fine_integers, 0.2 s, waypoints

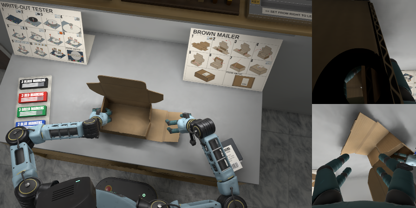R 469 -253 953, 27 49 -83, -55 79 29, 65, tips 19 -40 131, 19 41 131, -19 39 130, -19 -40 131. L 490 115 847, 59 4 -81, -4 100 2, 4, tips 18 9 129, 19 -11 128, -19 -12 128, -19 9 128. Base. Camera 122 -240 2165, 33 7 -94, 17 -99 -2
46933,-25295,95256,-6976,25765,5871,6493,1893,-4043,13094,1857,4070,13059,-1857,3920,13050,-1857,-3971,13093,48984,11519,84658,-380,25126,446,407,1825,894,12863,1857,-1133,12774,-1857,-1151,12776,-1857,867,12833,0,0,0

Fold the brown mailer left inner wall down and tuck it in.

48110,-30957,93295,-2909,29665,2378,6475,1873,-4112,13095,1857,4036,13059,-1857,3951,13051,-1857,-3949,13094,49305,11673,82931,-281,24742,412,0,1865,41,12521,1857,-47,12344,-1857,1,12351,-1857,-741,12100,-20,-47,6
